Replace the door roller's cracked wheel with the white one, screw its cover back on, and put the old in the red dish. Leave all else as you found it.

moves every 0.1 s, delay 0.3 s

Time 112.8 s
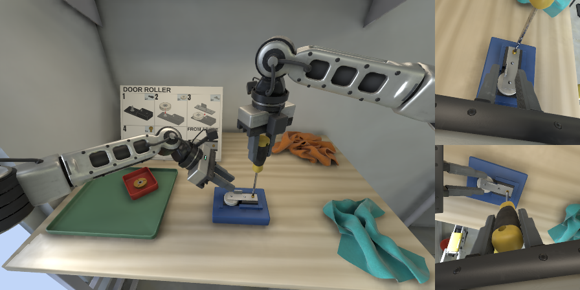C534 R524567336501600501596499526033e589524306 L510595339577564497496500400025e418551290 E491534

R500504500500557501500e501498499
R500504500500557501500e501498499
R500504500500557501500e501498499
R500504500500557501500e501498499
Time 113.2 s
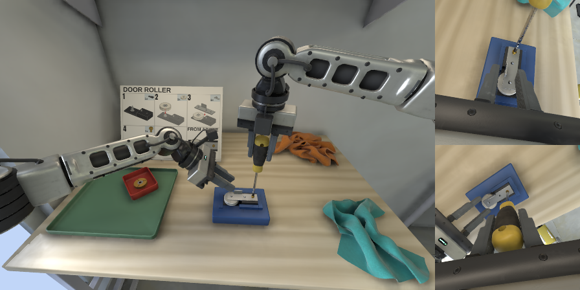C534 R524567336501600500584499446033e589522306 L510595339577564497496500400025e418551290 E491534

R500504500500557501500e501498499
R500504500500557501500e501498499
R500504500500557501500e503498498
R500504500500557501500e502497498
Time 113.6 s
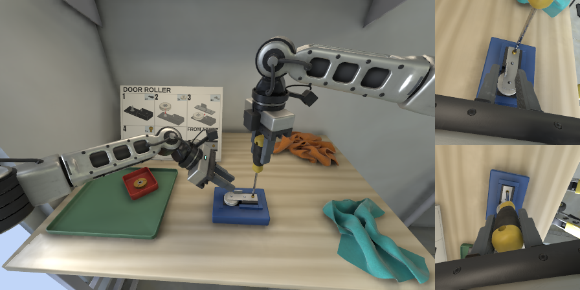C534 R524567335501600500516500401033e589521306 L510595339577564497496500400025e418551290 E491534

R500504500500556500500
R500504500500556500500
R500504500500557500500
R500504500500557500500
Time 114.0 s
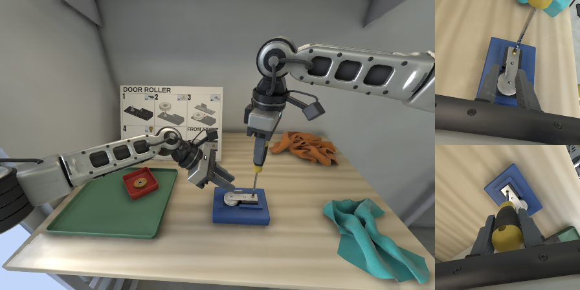C534 R524567335500600499438500422033e589519305 L510595339577564497496500400025e418551290 E491534

R500504500500557500500e501495498
R500504500500557500500e501494498
R500504500500557500500e501495498
R500504500500553500500e500496499
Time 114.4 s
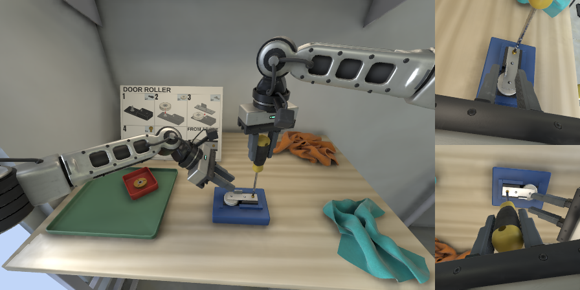C534 R524567335500600499400500494033e589517304 L510595339577564497496500400025e418551290 E491534

R500504500500534500500e500497499
R500504500500513500500
hold
hold
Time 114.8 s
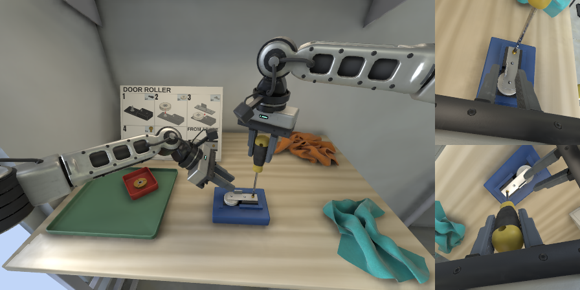C534 R524567335500600500419500559033e589515304 L510595339577564497496500400025e418551290 E491534

R500500500
R500496500500497500500
R500495500500478500500
R500496500500456500500
R501499500500447500500
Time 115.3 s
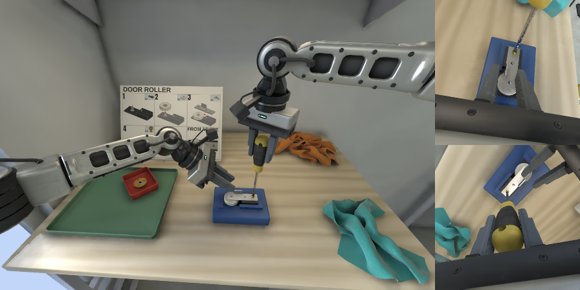C534 R524567335500600500419500559033e589515303 L510595339577564496496500400025e418551289 E491534

R501500501500445500500
R501500500500444500500
R500500500500444500500e498503502
R500500501500445500500
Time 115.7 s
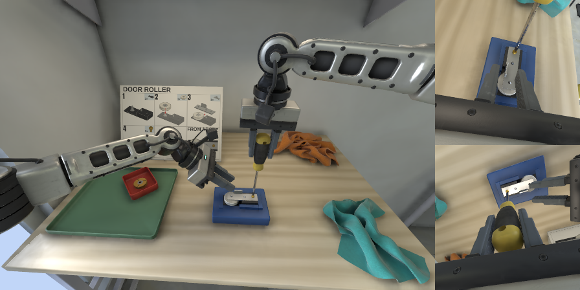C534 R524566335500600500400500490033e589517304 L510595339577564497496500400025e418551289 E491534

R500500501500445500500
R500500500500445500500
R500500500500444500500
R500500500500444500500e499502501
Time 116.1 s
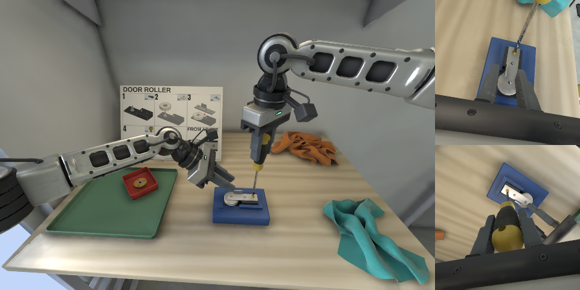C534 R524566335500600499441499420033e589519305 L510595339577564497496500400025e418551289 E491534

R500500500500445500500
R499500500500445500500
R499500500500444500500
R499500501500444500500
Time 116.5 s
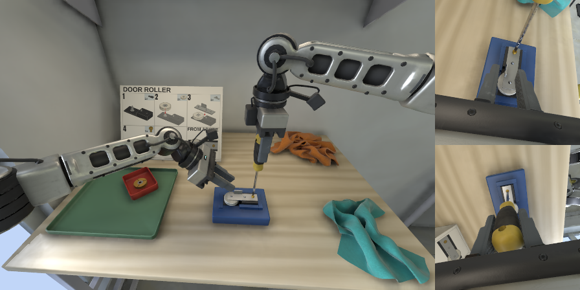C534 R524566335500600499520499402033e589521305 L510595339577564497496500400025e418551289 E491534

R500500500500445500500e500501500
R500500500500445500500
R500499500500444500500
R500500500500444500500
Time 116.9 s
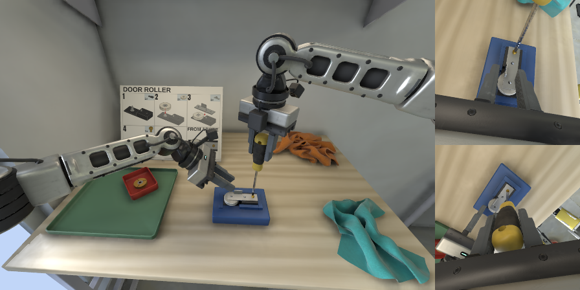C534 R524566336500600500586500449033e589523306 L510595339577564497496500400025e418551289 E491534

R499500500500445499500
R499500500500445499500e501502500
R500501499500447500500
R500504499500459500500
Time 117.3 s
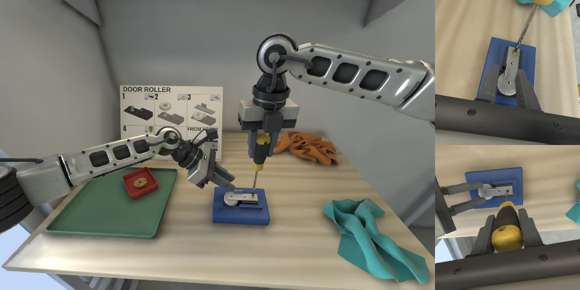C534 R524566336500600500598500520033e589524306 L510595339577564497496500400025e418551289 E491534

R500508500500476500500
R500506500500496500500
R500504500500514500500
R500504501500534500500
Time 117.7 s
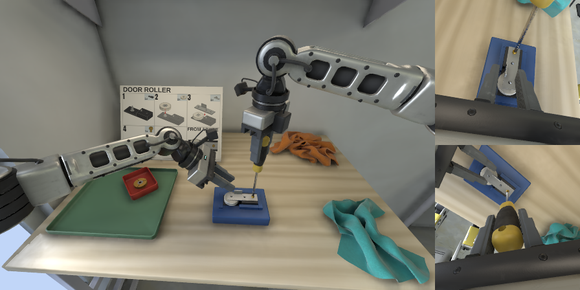C534 R524567335500600500564499577033e589526306 L510595339577564497496500400025e418551289 E491534

R500504501500549501500e501497499
R500504500500555501500e503497498
R500504500500556501500e501497499
R500504501500557501500
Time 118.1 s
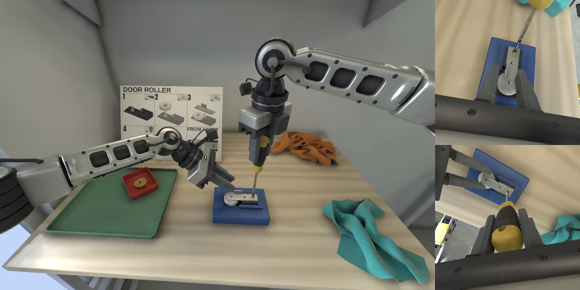C534 R524567336501600501584499554033e588526307 L510595339577564497496500400025e418552290 E491534

R500504501500557501500
R500504500500557501500
R500504500500557501500
R500504500500557501500e502496498
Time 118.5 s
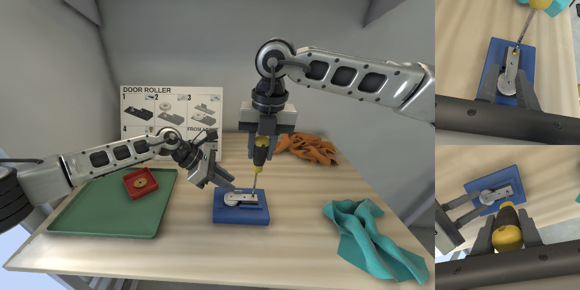C534 R524567336501600500597499475033e589524306 L510595339577564497496500400025e418552290 E491534

R500504500500557501500e502495498
R500504500500557500500e503498498
R500504500500557500500e501498499
R500504500500557500500e502496498
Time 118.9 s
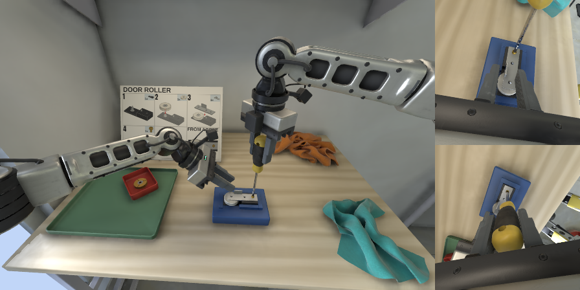C534 R524567336501600500536499407033e589522306 L510595339577564497496500400025e418552290 E491534

R500504500500557501500
R500504500500557501500
R500504500500557500500
R500504500500557500500
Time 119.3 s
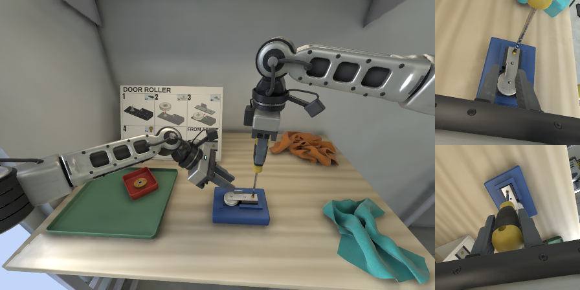C534 R524567335500600499455500411033e589520305 L510595339577564497496500400025e418551290 E491534

R500504500500557500500
R500504500500557500500e501495498
R500504500500556500500e501494498
R500504500500556500500e501495498
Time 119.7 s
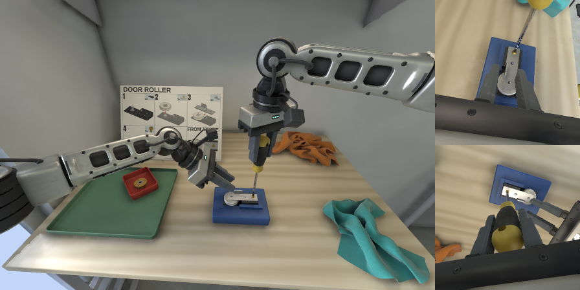C534 R524567335500600499407500464033e589520305 L510595339577564497496500400025e418551290 E491534

R500504500500553500500
R500504500500534500500
R500504500500513500500
hold
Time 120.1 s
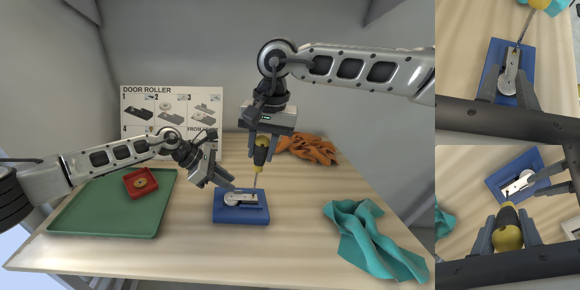C534 R524567335499600500414500552033e589516304 L510595339577564497496500400025e418551290 E491534

hold
R500500500
R500496500500497500500
R500495500500478500500
R500497500500457500500
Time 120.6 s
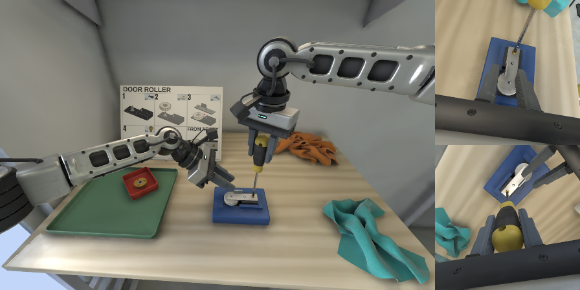C534 R524567335500600500420500561033e589516304 L510595339577564497496500400025e418551290 E491534

R501499500500447500500
R501500500500445500500
R500500500500444500500e500503501
R500500501500444500500
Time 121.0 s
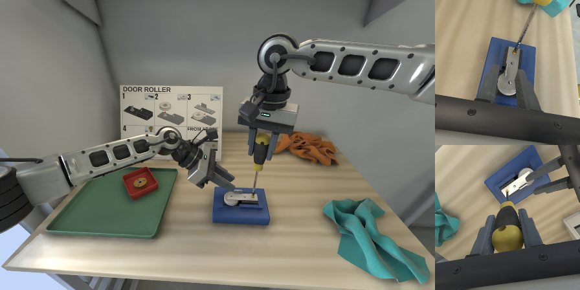C534 R524566335500600500402500521033e589518304 L510595339577564497496500400025e418551289 E491534

R500500501500445500500
R501500500500445500500
R500500500500445500500
R500500501500444500500e499501501
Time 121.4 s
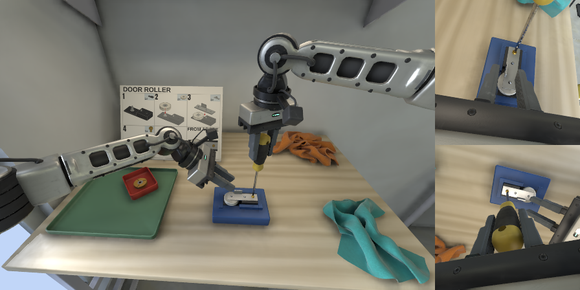C534 R524566335500600499413499450033e589519305 L510595339577564497496500400025e418551289 E491534

R500500501500444500500
R500499500500445500500
R500500500500445500500
R499500500500444500500
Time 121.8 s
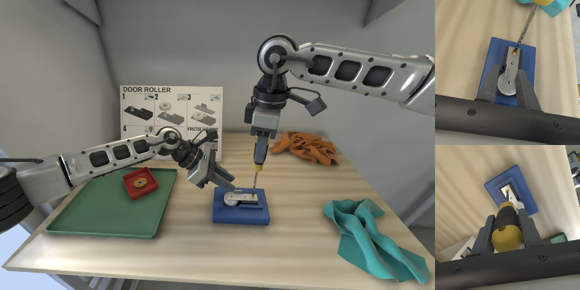C534 R524566336500600499489499401033e589521305 L510595339577564497496500400025e418551289 E491534

R499500500500444500500
R499500500500445500500e498501501
R499500500500445500500
R499499500501444500500
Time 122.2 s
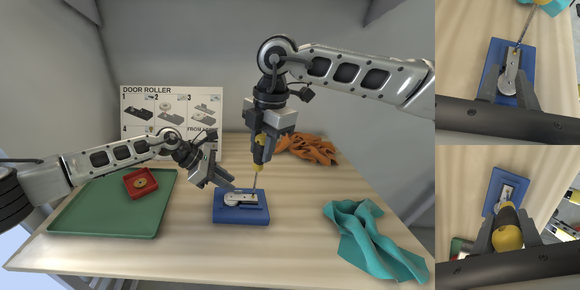C534 R524566336500600500566500425033e589524306 L510595339577564497496500400025e418552289 E491534

R500500500500444500500
R500500500500445499500
R500500500500445499500
R499500499500447500500e500500500
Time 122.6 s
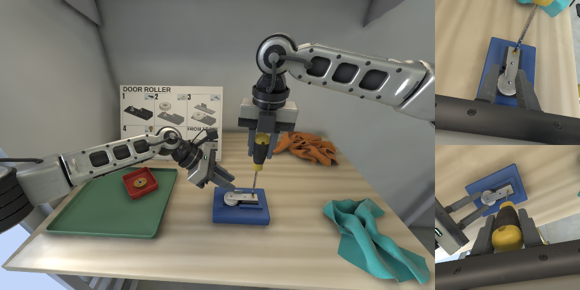C534 R524566336500600501600500500033e589525306 L510595339577564496496500400025e418551289 E491534

R500504500500459500500
R500508500500476500500
R500507500500496500500
R500504500500514500500
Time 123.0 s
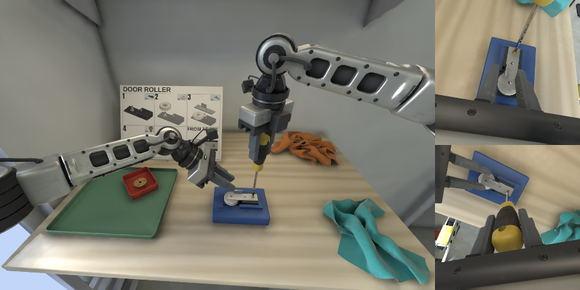C534 R524566335500600500571500571033e589526306 L510595339577564497496500400025e418551289 E491534

R500504500500533500500
R500504500500549501500
R500504500500555501500
R500504501500556501500e501497499
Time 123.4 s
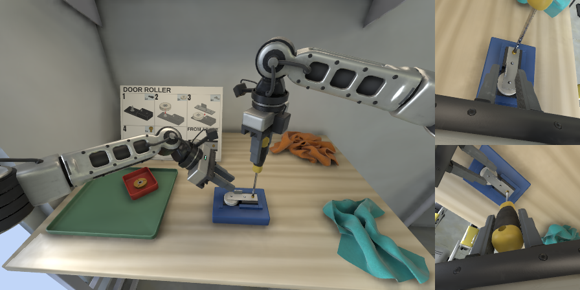C534 R524567336500600501573499569033e589526307 L510595339577564497496500400025e418551290 E491534

R500504501500557501500e501496499
R500504500500557501500e501497499
R500504500500557501500
R500504500500557501500
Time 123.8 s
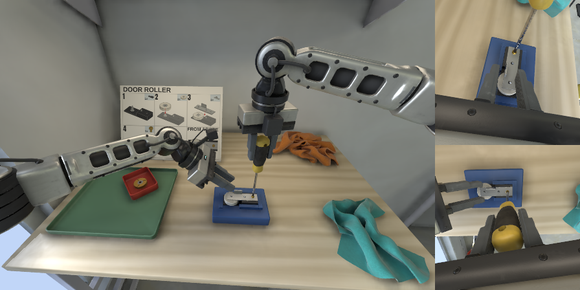C534 R524567336501600500600499496033e589525306 L510595339577564497496500400025e418551290 E491534

R500504500500557501500
R500504500500557501500
R500504500500557501500
R500504500500557501500e502496498
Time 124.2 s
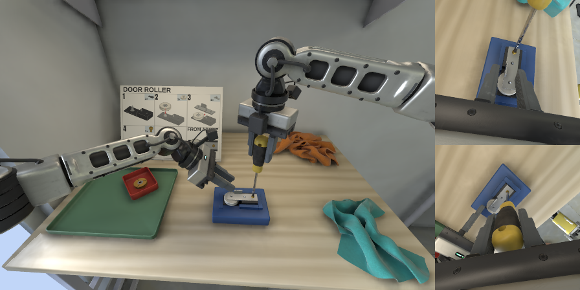C534 R524567336501600500563499423033e589524306 L510595339577564497496500400025e418551290 E491534

R500504500500557501500e502495498
R500504500500557501500e503498498
R500504500500557500500e501497499
R500504500500557500500e501497499
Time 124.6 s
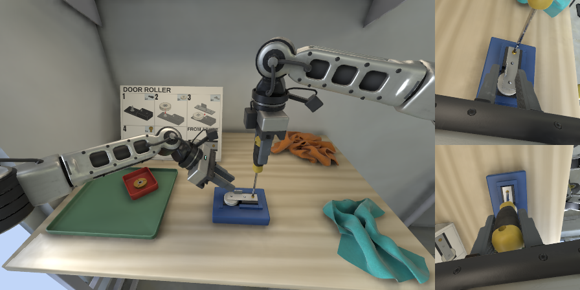C534 R524567335501600499485500401033e589522306 L510595339577564497496500400025e418551290 E491534

R500504500501557500500e502497498
R500504500501557500500e502497498
R500504500500557500500e501498499
R500504500500557500500e501497499
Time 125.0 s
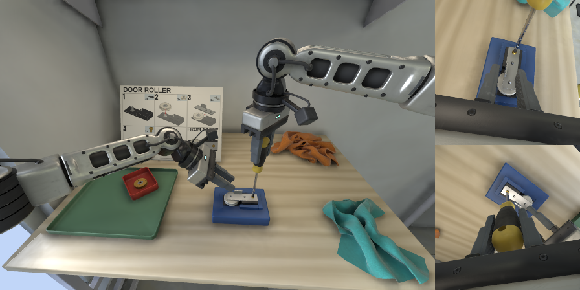C534 R524568335500600499423500437033e589521305 L510595339577564497496500400025e418552290 E491534

R500504500500557500500e500496499
R500504500500553500500e500496499
R500504500500533500500
R500504500500512500500
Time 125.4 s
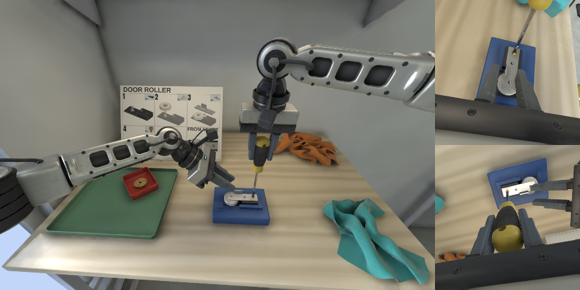C534 R524568335500600500403500526033e590518305 L510595339577564497496500400025e418552290 E491534

R500504500500503500500
hold
hold
R500500500
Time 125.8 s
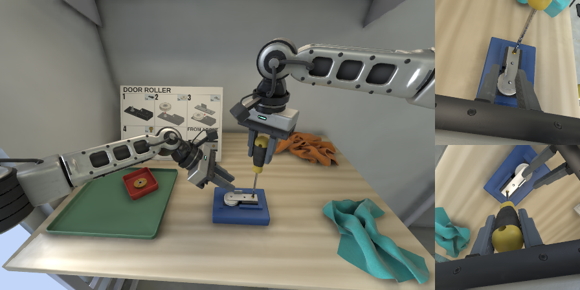C534 R524568335500600500420500561033e590518304 L510595339577564497496500400025e418552290 E491534

R500496500500497500500
R501495500500477500500
R501497500500456500500
R501499500499447500500
R500500501500445500500
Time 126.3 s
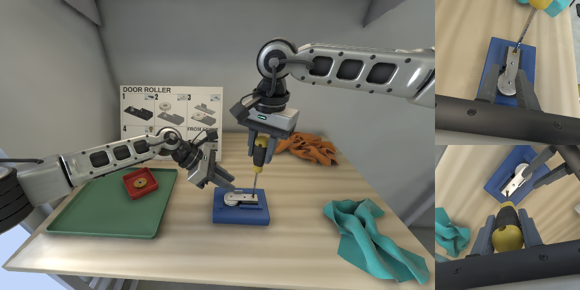C534 R524567335500600500417500556033e590518304 L510595339577564496496500400025e418551289 E491534

R500500501500445500500
R500500500500445500500e499502501
R500500500500445500500
R500499500500444500500
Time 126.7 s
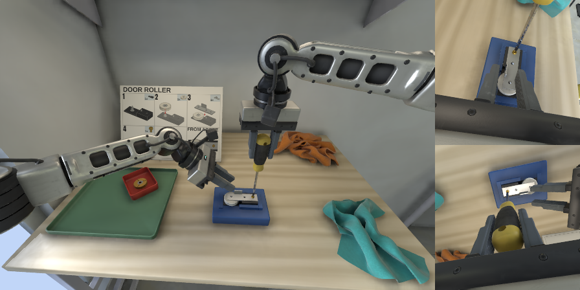C534 R524566335500600499401500490033e589520305 L510595339577564497496500400025e418551289 E491534

R500500501500444500500
R500500501500445500500
R500500500500445500500e501503500
R500500500500444500500
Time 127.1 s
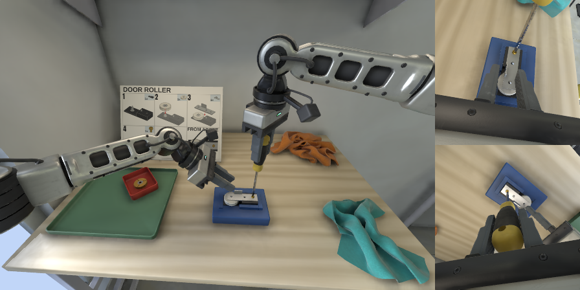C534 R524566335500600499450499414033e589522306 L510595339577564497496500400025e418551289 E491534

R500500501500444500500
R500500501500445500500
R499500500500445500500e498500501
R499499500500444500500
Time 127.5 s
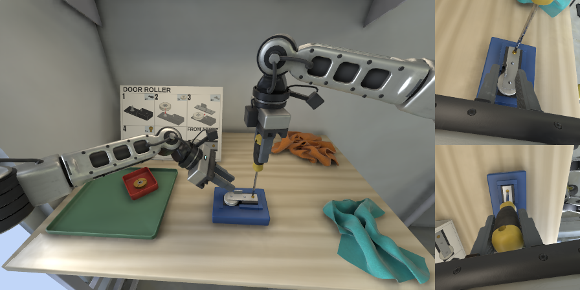C534 R524566335500600500520499402033e589523306 L510595339577564497496500400025e418551289 E491534

R499499500500444500500
R500500500500445500500
R500500499500445499500
R499500499500444499500
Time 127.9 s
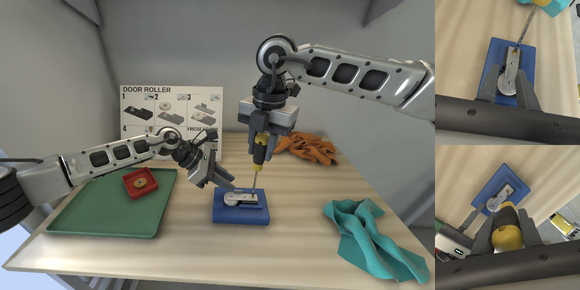C534 R524566336500600500586500449033e589524306 L510595339577564497496500400025e418551289 E491534

R499500500500444500500
R500501500500447500500e500500500
R500505500500460500500
R500507500500476500500
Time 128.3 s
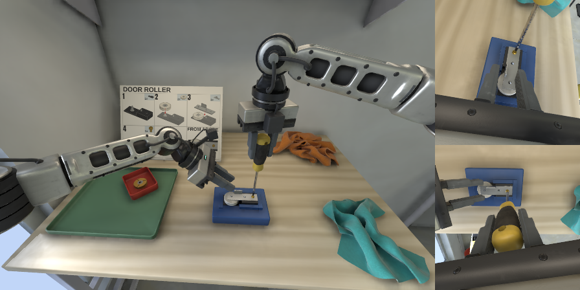C534 R524566335501600500592499540033e588527307 L510595339577564497496500400025e418551289 E491534

R500506500500496500500
R500504500500514500500
R500504500500533500500
R500504500500549501500
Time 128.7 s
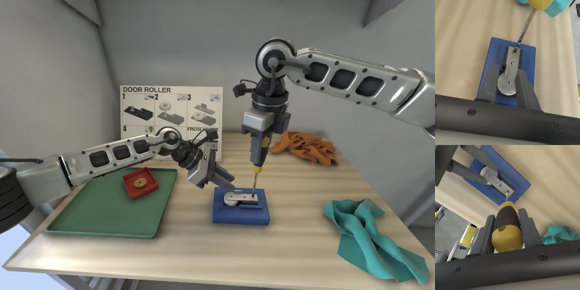C534 R524568336500600500562499579033e588527307 L510595339577564497496500400025e418551289 E491534

R500504500500556501500 L500500500
R500504501500556501500
R500504501500556501500e501496499
R501504500500557501500e503497498
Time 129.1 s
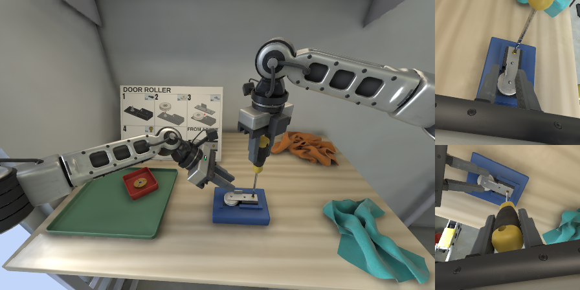C534 R524568336501600501589499546033e589527307 L510595339577564497496500400025e418552290 E491534

R501504500500557501500e501498499
R500504500500557501500e501498499
R500504500500557500500e501497499
R500504500500557500500
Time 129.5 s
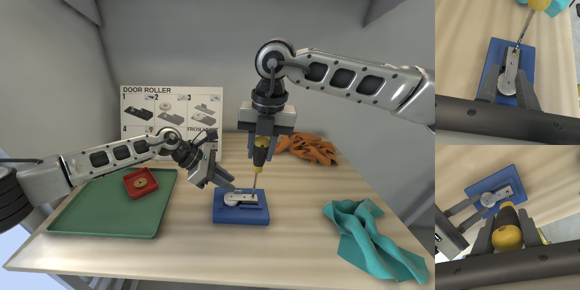C534 R524568336501600500589499455033e589525306 L510595339577564497496500400025e418552290 E491534

R500504500500557501500
R500504500500557501500
R500504500500557501500
R500504500500557500500
